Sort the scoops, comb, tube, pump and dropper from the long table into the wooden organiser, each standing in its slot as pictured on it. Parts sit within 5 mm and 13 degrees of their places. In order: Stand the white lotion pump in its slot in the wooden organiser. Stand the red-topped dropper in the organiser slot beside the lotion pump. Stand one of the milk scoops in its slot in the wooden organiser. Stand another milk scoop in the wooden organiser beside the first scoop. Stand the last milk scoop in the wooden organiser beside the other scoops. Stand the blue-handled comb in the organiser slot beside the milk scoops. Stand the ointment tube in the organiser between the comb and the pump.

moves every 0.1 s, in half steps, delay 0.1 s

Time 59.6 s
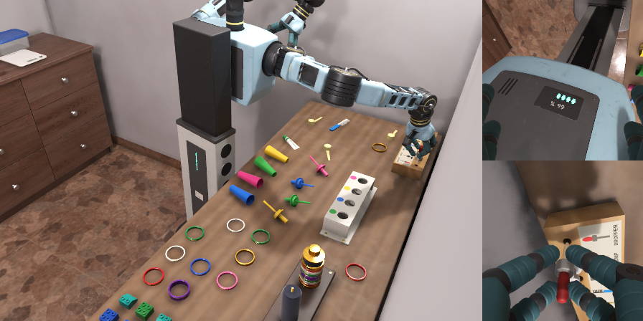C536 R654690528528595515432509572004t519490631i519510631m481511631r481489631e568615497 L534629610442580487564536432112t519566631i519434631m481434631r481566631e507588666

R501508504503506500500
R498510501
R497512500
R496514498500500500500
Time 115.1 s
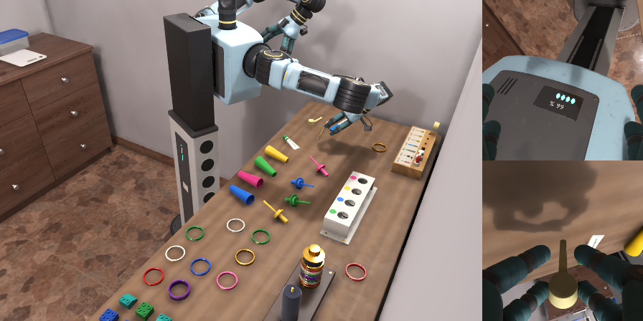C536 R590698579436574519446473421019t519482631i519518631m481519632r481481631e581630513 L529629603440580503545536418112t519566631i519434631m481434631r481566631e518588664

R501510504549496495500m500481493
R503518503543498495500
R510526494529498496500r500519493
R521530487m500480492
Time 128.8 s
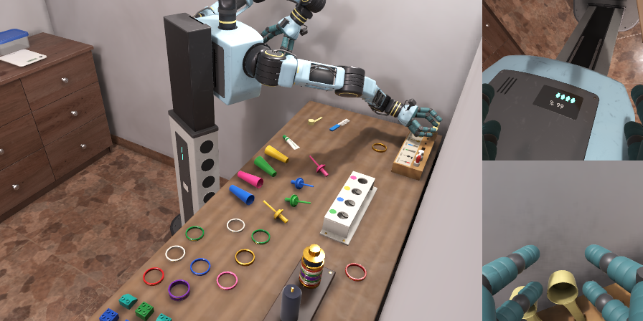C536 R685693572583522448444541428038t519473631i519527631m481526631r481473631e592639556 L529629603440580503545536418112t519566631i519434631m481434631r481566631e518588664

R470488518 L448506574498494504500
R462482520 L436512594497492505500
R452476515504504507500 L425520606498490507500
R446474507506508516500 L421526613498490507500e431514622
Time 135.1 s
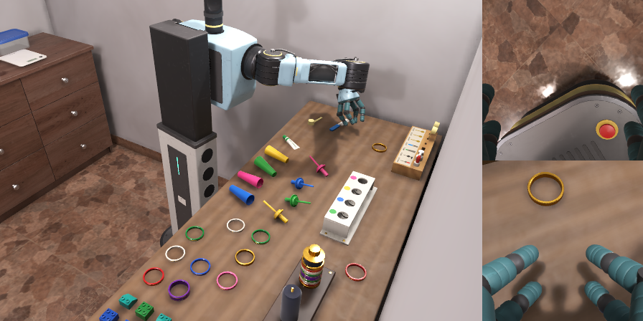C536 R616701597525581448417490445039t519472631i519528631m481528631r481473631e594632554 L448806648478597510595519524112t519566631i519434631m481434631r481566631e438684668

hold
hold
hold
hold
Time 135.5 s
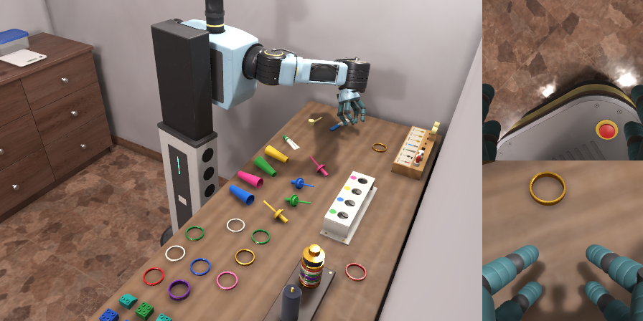C536 R616701598525581448417490445039t519472631i519528631m481528631r481473631e594632554 L448806649478597510595519524112t519566631i519434631m481434631r481566631e438684668

hold
R496498498
R478498495501504507500
R457496492500508516500
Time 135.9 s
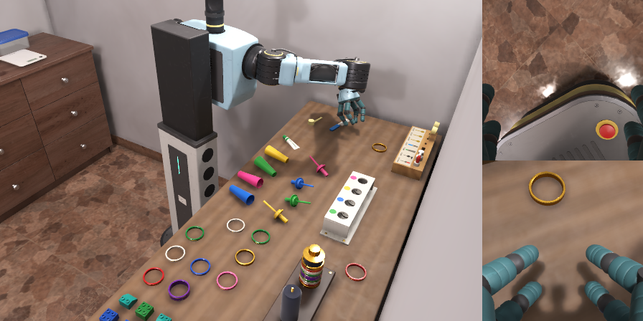C536 R616701598525582448417490445039t519472631i519528631m481528631r481473631e594632554 L448806649478597510595519524112t519566631i519434631m481434631r481566631e438684668

R433496489499512527500
R413494488500516534500
R399492487500518540500
R390488486498520544500
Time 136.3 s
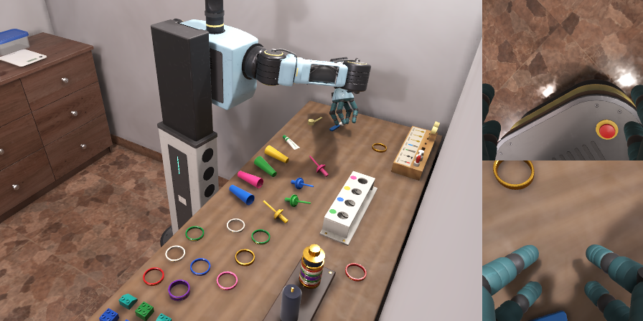C536 R605700596510584447416478450039t519472631i519528631m481528631r481473631e594632552 L448806649478597510595519524112t519566631i519434631m481434631r481566631e438684668

R386480490498522547500e500498487
R384476491498522547500e501492492
R386470493498522547500e501492492
R387466494498522547500
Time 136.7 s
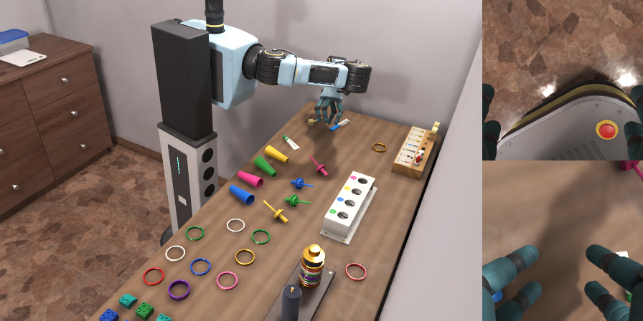C536 R586698594483583447419458460040t519472631i519528631m481528631r481473631e594632550 L448806649478597510595519524112t519566631i519434631m481434631r481566631e438684668

R387462497498522549500
R388458499498524549500
R392452500496524548500
R396446502496524548500
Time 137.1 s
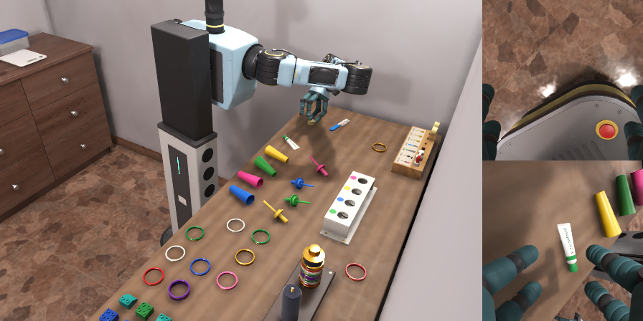C536 R568691594456574449428437470040t519472631i519528631m481528631r481473631e594632548 L448806649478597510595519524112t519566631i519434631m481434631r481566631e438684668

R399442505496522548500
R404440508498522547500
R407436509495524546500
R411434510495524546500
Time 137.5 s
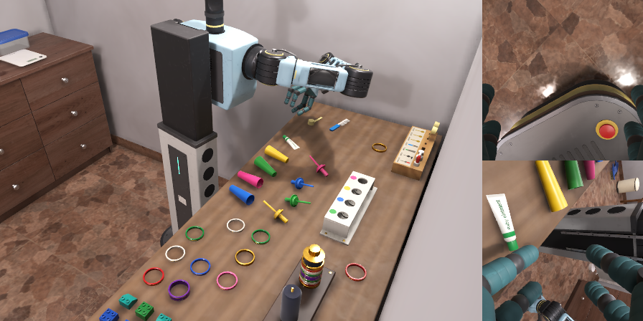C536 R551682594433559455443420479040t519472631i519528631m481528631r481473631e593634545 L448806649478597510595519524112t519566631i519434631m481434631r481566631e438684668

R417430514495524546500
R422428517495524546500
R429426519495524546500
R433424520495524546500
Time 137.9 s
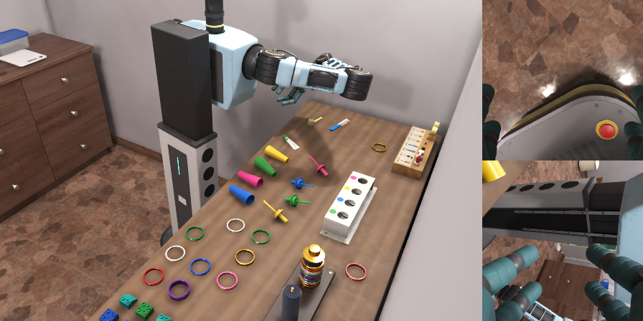C536 R538670597416539463463408487040t519472631i519528631m481528631r481473631e593635543 L448806649478597510595519524112t519566631i519434631m481434631r481566631e438684668

R437424522495526546500
R444422524495526546500
R451422526494526545500
R458422528492526546500
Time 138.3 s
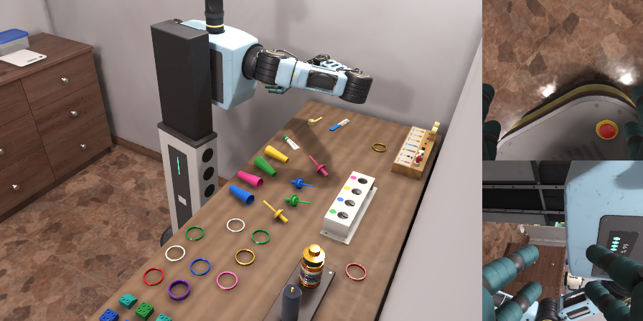C536 R528658601405516474486401493040t519472631i519528631m481528631r481473631e592636541 L448806649478597510595519524112t519566631i519434631m481434631r481566631e438684668

R464424528492526546500
R469424529492526546500
R475426529492526543500
R482428531492526543500
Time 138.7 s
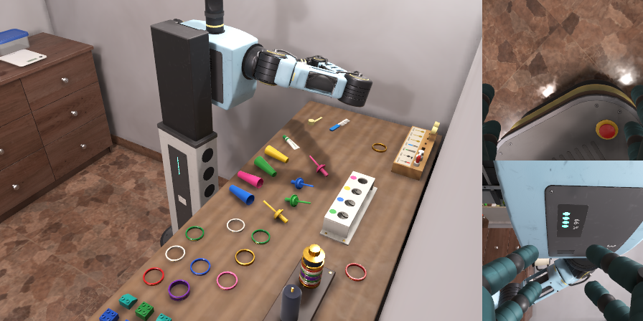C536 R522645606401490488510400498040t519472631i519528631m481528631r481473631e592638539 L448806649478597510595519524112t519566631i519434631m481434631r481566631e438684668

R489430533492528543500
R496434535491528545500
R502436536490528543500
R504440536490528543500
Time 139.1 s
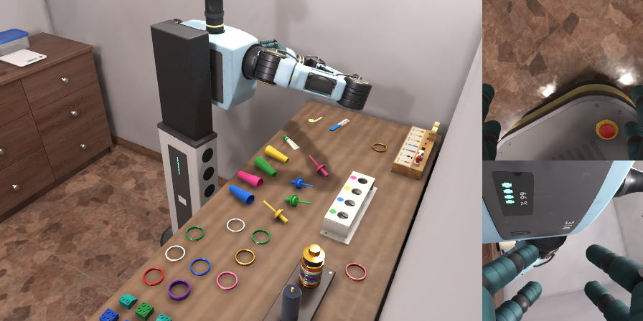C536 R520633611406467503533406499040t519472631i519528631m481528631r481473631e591640537 L448806649478597510595519524112t519566631i519434631m481434631r481566631e438684668

R512444535488528542500
R517450535488528542500
R524456534488528542500
R528460536488528542500
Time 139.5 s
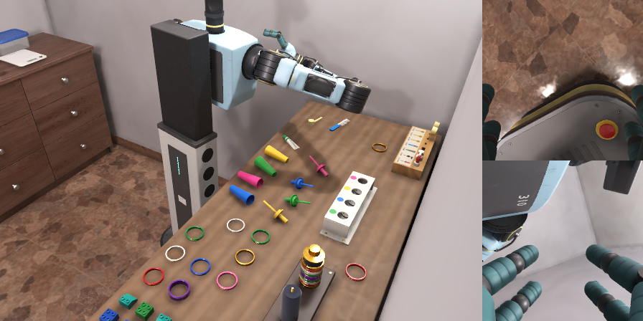C536 R523623618417447519554416499040t519472631i519528631m481528631r481473631e590642535 L448806649478597510595519524112t519566631i519434631m481434631r481566631e438684668

R533464535486528541500
R534468534486528541500
R539476533484528540500
R543484532484528540500e494510490
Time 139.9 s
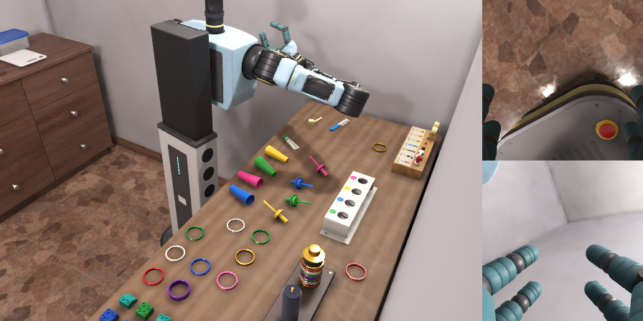C536 R528617624435432535571430495040t519472631i519528631m481528631r481473631e589644533 L448806649478597510595519524112t519566631i519434631m481434631r481566631e438684668

R546492529483530538500
R550498528483530538500
R552504527483530538500
R553508525482528537500
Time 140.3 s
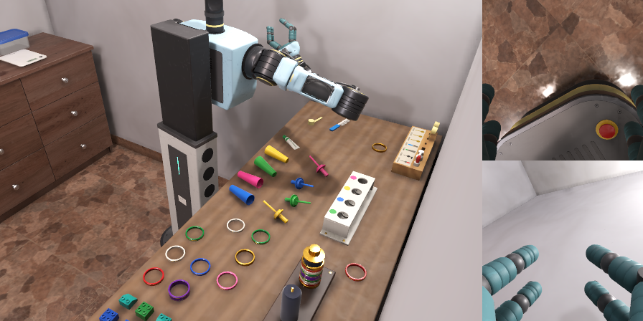C536 R537615629458425551583446488040t519472631i519528631m481528631r481473631e587646531 L448806649478597510595519524112t519566631i519434631m481434631r481566631e438684668

R554516522482528537500
R554524520480528535500
R554532517479528537500
R556538516479528537500
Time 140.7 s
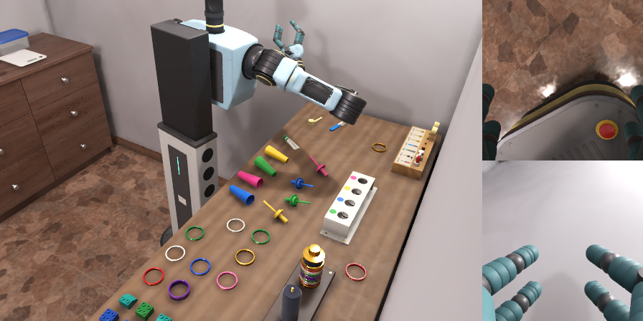C536 R547618634483425564590462480040t519472631i519528631m481528631r481473631e586649529 L448806649478597510595519524112t519566631i519434631m481434631r481566631e438684668

R556546513477528535500
R554552511477528535500
R553558507477528535500
R552564505475528535500
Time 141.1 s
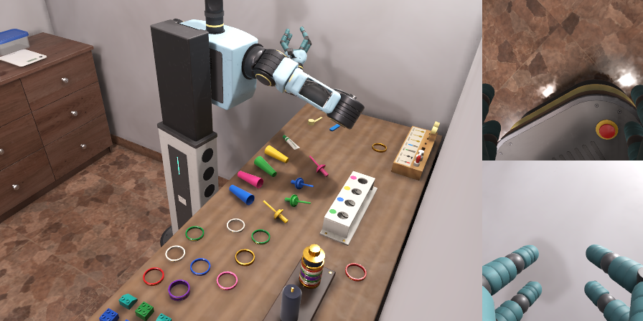C536 R556625636505431572592475471040t519472631i519528631m481528631r481473631e584651528 L448806649478597510595519524112t519566631i519434631m481434631r481566631e438684668

R550572499475526535500
R547578496473526533500
R543584492473526533500e492510494
R541588489471526533500
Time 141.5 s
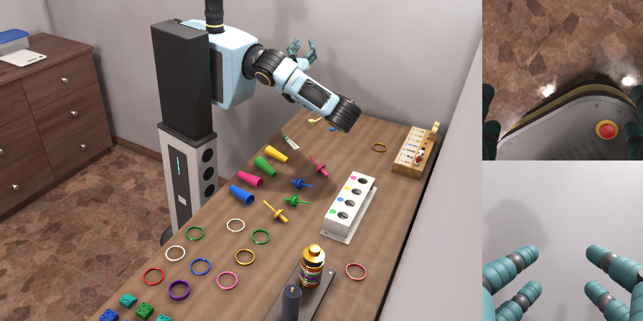C536 R566638637531447579590489458040t519472631i519528631m481528631r481473631e582654526 L448806649478597510595519524112t519566631i519434631m481434631r481566631e438684668

R538594486471526533500
R535600483471524533500
R529604478471524533500
R526610475468524533500
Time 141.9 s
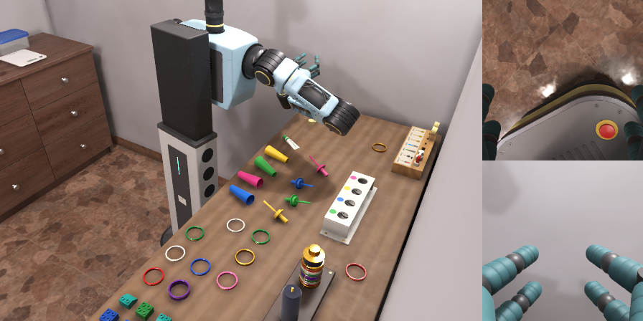C536 R573654635550468581585498447040t519472631i519528631m481528631r481473631e581655525 L448806649478597510595519524112t519566631i519434631m481434631r481566631e438684668

R519614470468524533500
R517616467466522532500
R510620462466520532500e489514496
R507622459466520532500e490512498
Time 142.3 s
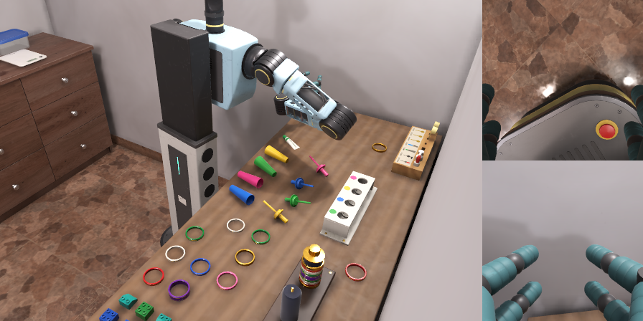C536 R577674630564493577577502436040t519472631i519528631m481528631r481473631e578658524 L448806649478597510595519524112t519566631i519434631m481434631r481566631e438684668

R503620458467520529500
R499610459468518527500
R497592463474514522500
R495568470480510517500
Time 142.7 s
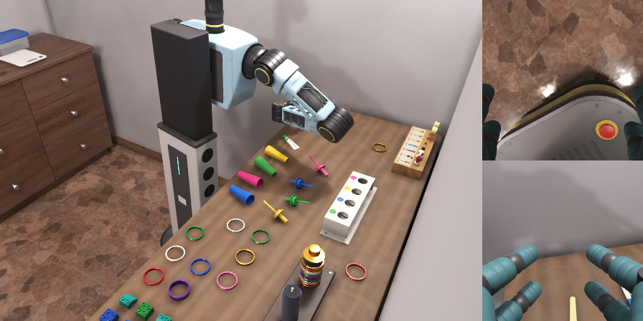C536 R578693623570517569570501428040t519472631i519528631m481528631r481473631e576661523 L448806649478597510595519524112t519566631i519434631m481434631r481566631e439684668

R496540480488506510500
R497518490
hold
hold
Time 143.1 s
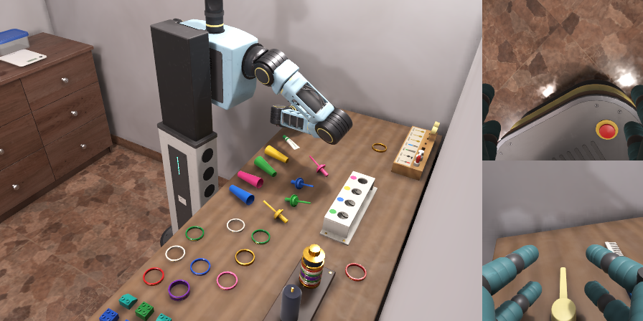C536 R578701620572525565567500426040t519472631i519528631m481528631r481473631e575662522 L448806649478597510595519524112t519566631i519434631m481434631r481566631e439684668

hold
R500516500
R501534502498498501500
R501546502
R500548500
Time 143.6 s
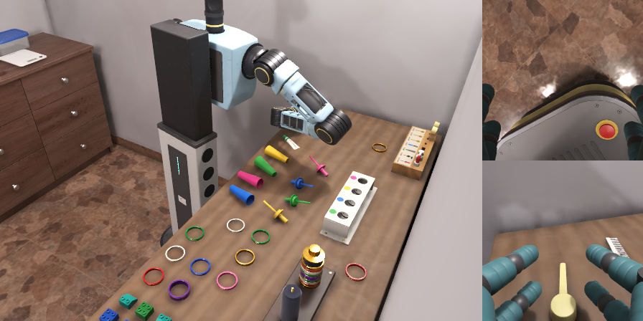C536 R578704621571526565568500426040t519472631i519528631m481528631r481473631e575663523 L448806649478597510595519524112t519566631i519434631m481434631r481566631e439684668

R499540498500500500500
R497528497
R497514500
hold
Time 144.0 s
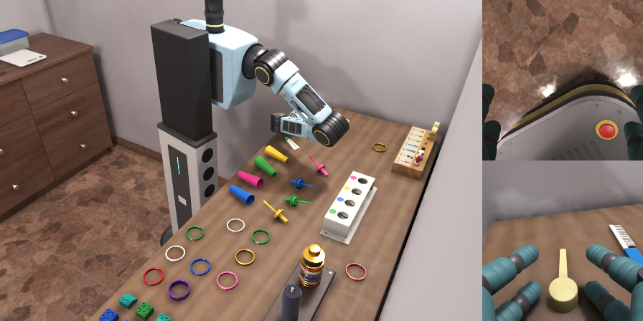C536 R578710621571526565568500426040t519472631i519528631m481528631r481473631e573665524 L448806649478597510595519524112t519566631i519434631m481434631r481566631e439684668

hold
Rt500506500i500495500m500494500r500505500
Rm500490500
Ri500495500m500493500
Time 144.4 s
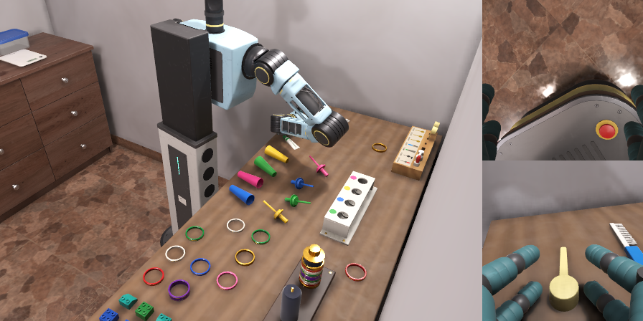C536 R578711621571526565568500426038t519473631i519527631m481527631r481473631e573666524 L448806649478597510595519524112t519566631i519434631m481434631r481566631e439684668

Rt500506500i500495500m500495500r500505500
Ri500495500m500497500r500505500
Ri500495500
Rt500502499i500496499m500495499r500504499
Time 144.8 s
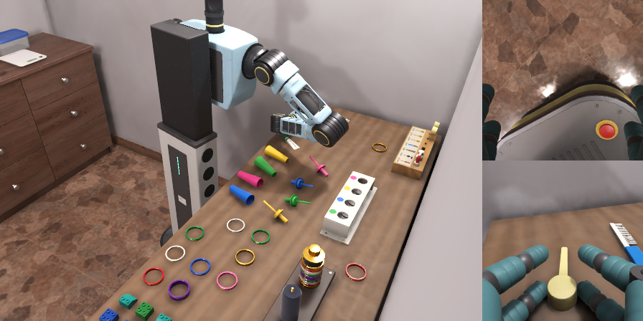C536 R578711621571526565568500426023t519481631i519520631m481520631r481479631e573666524 L448806649478597510595519524112t519566631i519434631m481434631r481566631e439684668

Rt500504498i500493497m500490497r500509497
R499498498t500501500i500499500m500497500r500504500
R499494498t500499501i500501501
R499488498t500498501r500504500
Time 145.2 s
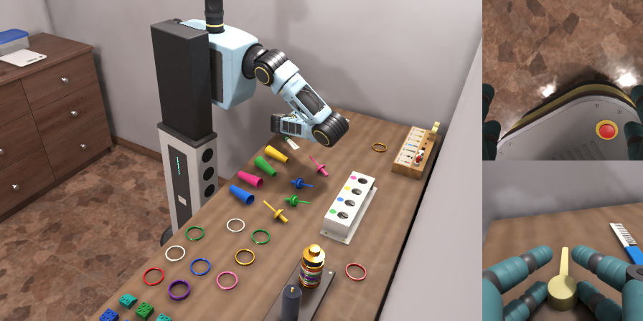C536 R578711621571526565568500426015t519484630i519515630m481519631r481480631e573666524 L448806649478597510595519524112t519566631i519434631m481434631r481566631e439684668

R499478498m500496499r500505499
R499470498r500505499
R499460498m500495499r500506499
R499454498
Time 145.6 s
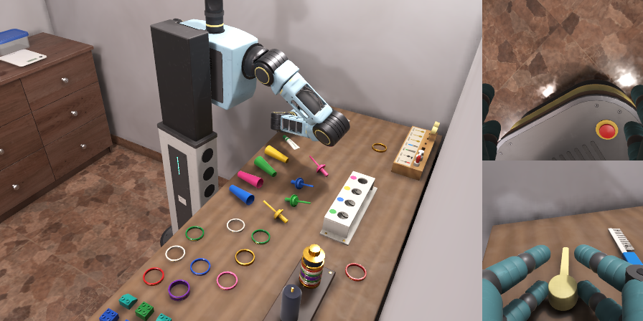C536 R578707621571526565568500426020t519482631i519518631m481520632r481480632e574664523 L448806649478597510595519524112t519566631i519434631m481434631r481566631e439684668

R497454500m500494498r500506498
R497460500r500506498
R497474500m500493498r500507498
Rm500493498r500507498
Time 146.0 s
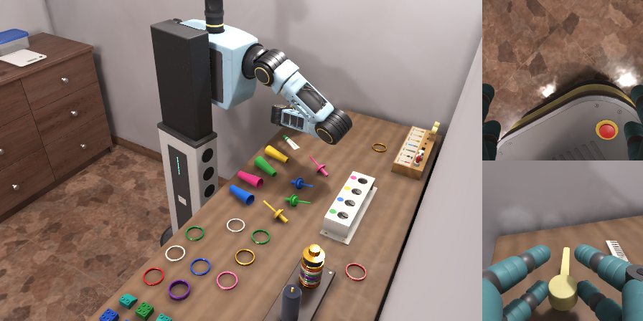C536 R578701621571526565568500426020t519482631i519518631m481520632r481480632e575662522 L448806649478597510595519524112t519566631i519434631m481434631r481566631e439684668

Rr500507497
Rm500492498r500508497
hold
hold
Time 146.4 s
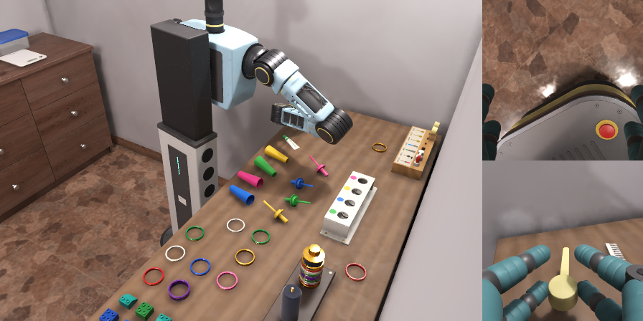C536 R578699621571526565568500426020t519482631i519518631m481520632r481480631e575661522 L448806649478597510595519524112t519566631i519434631m481434631r481566631e439684668

R500482497503498503500m500491497r500509497
R503468495505498509500
R508466491508496519500
R512474487513492528500m500490497
R515482484516490537500r500510497
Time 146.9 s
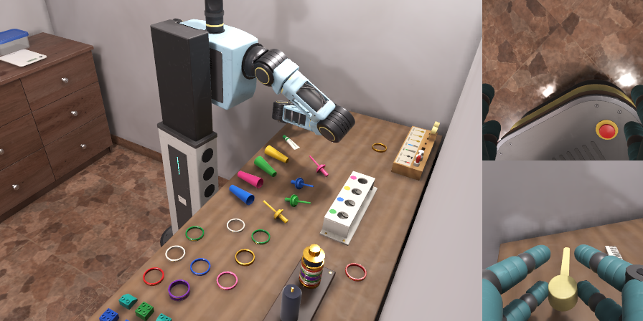C536 R578696620569528567568505427020t519482631i519518631m481520631r481481631e576658520 L448806649478597510595519524112t519566631i519434631m481434631r481566631e439684668

R518488482518490542500
R519492479518492545500m500490497
R519496479516492547500r500511497
R517498477515492548500m500489497
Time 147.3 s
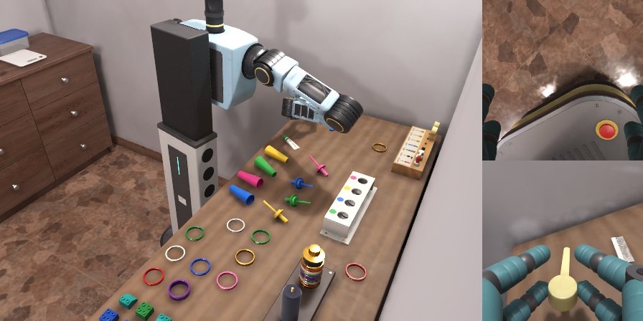C536 R581694618558536573569527432020t519482631i519518631m481519631r481480631e579644514 L448806649478597510595519524112t519566631i519434631m481434631r481566631e439684668

R516498476512494548500
R515498474512494548500m500489496r500512496
R515498474509496547500m500489496
R515500474508496549500m500488496
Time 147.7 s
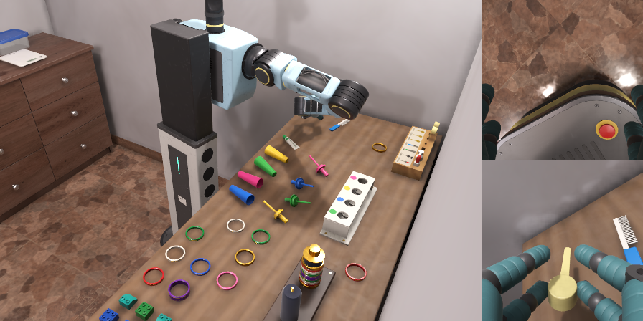C536 R584694615546543578562547437020t519482631i519518631m481519631r481480632e579630509 L448806649478597510595519524112t519566631i519434631m481434631r481566631e439684668

R516500473506496550500
R515500471506496550500r500513496
R515500471505498549500r500513495e475462480
R512500471502498548500r500514495
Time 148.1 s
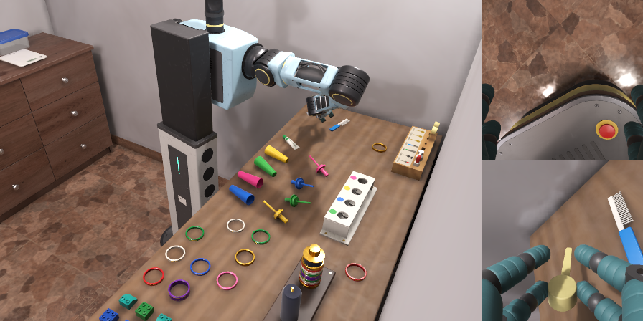C536 R586694611531550581548565441020t519482631i519518631m481519631r481480632e576618506 L448806649478597510595519524112t519566631i519434631m481434631r481566631e439684668

R512500471501500547500
R512502471499500545500m500488496
R512504471497500542500r500514495
R511504470495500541500r500515495
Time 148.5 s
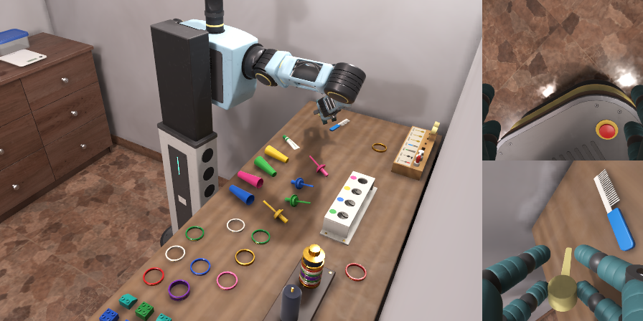C536 R588695606514556582527577443020t519482631i519518631m481519631r481481631e571616502 L448806649478597510595519524112t519566631i519434631m481434631r481566631e439684668

R511502470495500544500m500487496e469538474
R509502471495500546500e481530484
R511500470494500548500r500515494
R511500467491502548500
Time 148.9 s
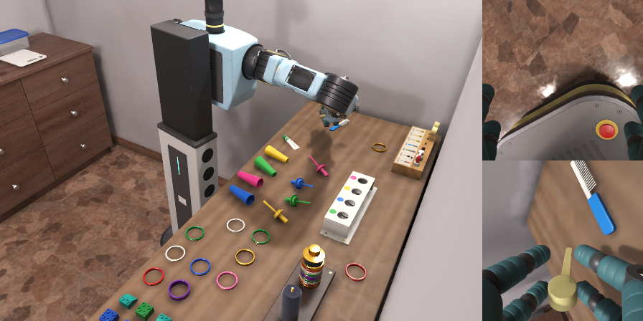C536 R590696601500560580507580440020t519482631i519518631m481519631r481481631e566622497 L448806649478597510595519524112t519566631i519434631m481434631r481566631e438684668

R513500465489502549500r500516494
R514502464488502547500m500486496
R514502464487502546500
R513502463485502547500r500516494
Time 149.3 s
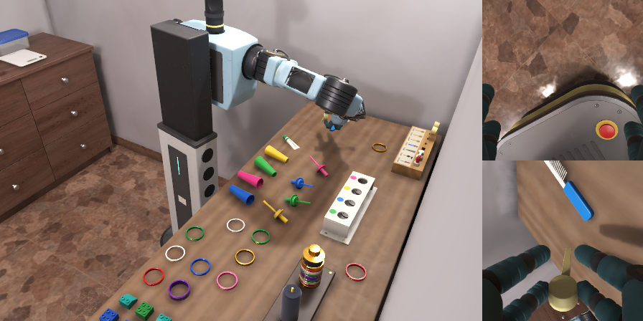C536 R592696595484562577485575436020t519482631i519518631m481519631r481481631e566623497 L448806649478597510595519524112t519566631i519434631m481434631r481566631e438684668

R513502463482502547500
R513502460481502545500m500485495
R514504459478502545500
R514504459478502545500r500517494
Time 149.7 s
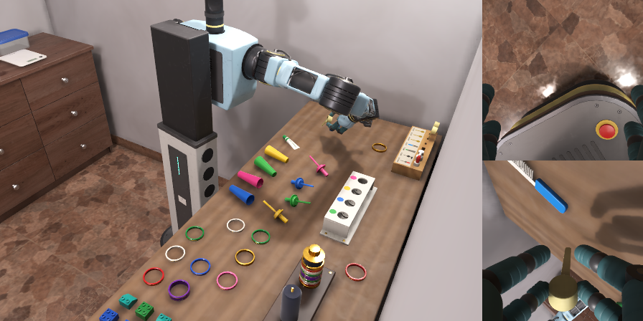C536 R595697589468563571466562430020t519482631i519518631m481519632r481481631e569623499 L448806649478597510595519524112t519566631i519434631m481434631r481566631e438684668

R514504459477502544500m500484495
R514506459476502542500
R514506459473500542500m500484494
R516508457471500540500
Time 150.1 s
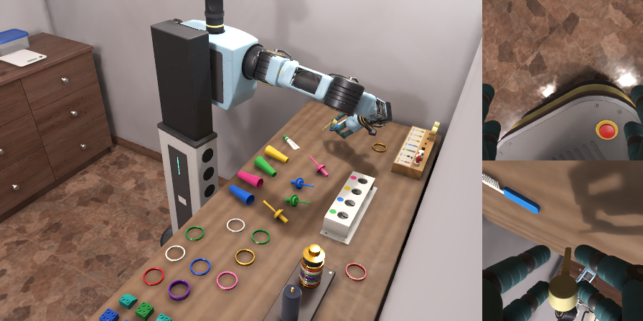C536 R597698582453562564451542423020t519482631i519518631m481519632r481481631e573625503 L448806649478597510595519524112t519566631i519434631m481434631r481566631e438684668

R516510454471500540500
R516520457472500538500m500484494
R514530461472500532500r500518493
R514542470480500523500m500483494
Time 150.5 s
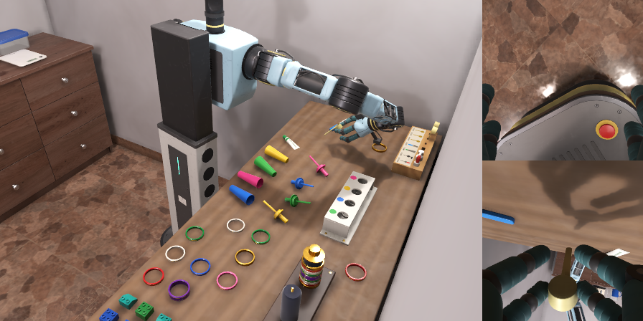C536 R600700574440559554444517419020t519482631i519518631m481519631r481481631e578628509 L448806649478597510595519524112t519566631i519434631m481434631r481566631e438684668

R511546480
R512536487
R511524491
Rm500483493r500519493
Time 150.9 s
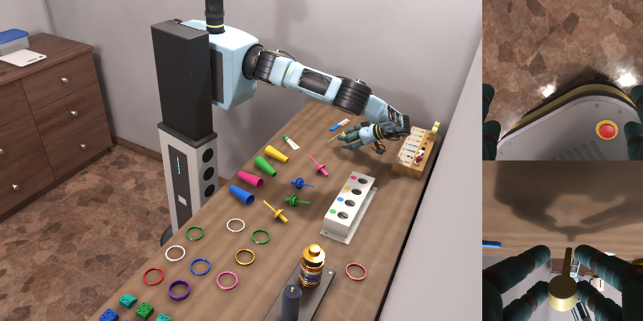C536 R602707570434556549443504418020t519482631i519518631m481519631r481481631e582632515 L448806649478597510595519524112t519566631i519434631m481434631r481566631e438684668

R503504497
hold
hold
hold
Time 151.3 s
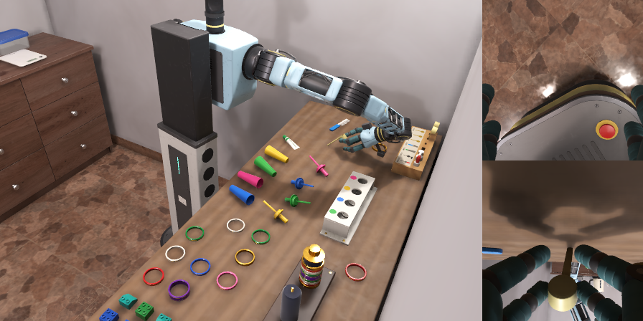C536 R604708569434557549443504418020t519482631i519518631m481518631r481481631e583633516 L448806649478597510595519524112t519566631i519434631m481434631r481566631e438684668

Rt500494500i500506500m500489495r500514494
Rt500490500i500510500m500494496r500508495
Rm500496496r500507495
Rm500497497r500505496
Rm500498498r500504497
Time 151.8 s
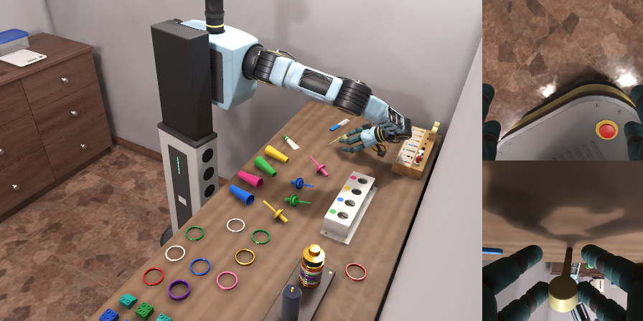C536 R604708569434557549443505418035t519474631i519525631m481520630r481481630e583633516 L448806649478597510595519524112t519566631i519434631m481434631r481566631e438684668

Rm500499499r500502498
Rm500500499r500500499
Rm500501500r500498500
Rm500502500r500497501
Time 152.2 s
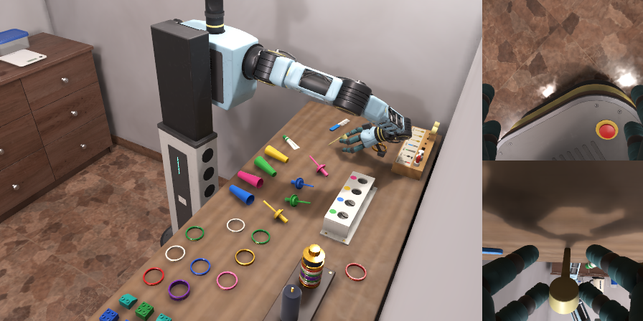C536 R604708569434557549443505418039t519472631i519528631m481521629r481481628e583633516 L448806649478597510595519524112t519566631i519434631m481434631r481566631e438684668

Rm500503501r500496501
Rm500504502r500495502
Rm500505502r500494502
hold
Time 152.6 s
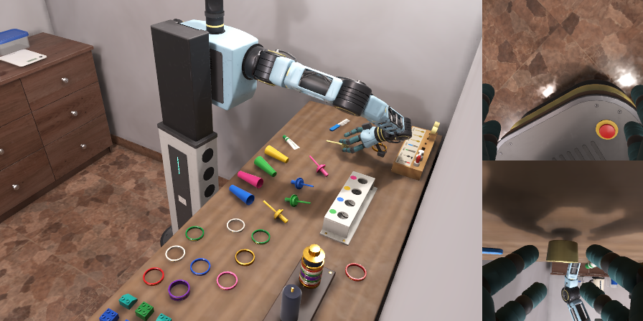C536 R604708569434557549443505418039t519472631i519528631m481524630r481477629e583633516 L448806649478597510595519524112t519566631i519434631m481434631r481566631e438684668

hold
hold
hold
hold
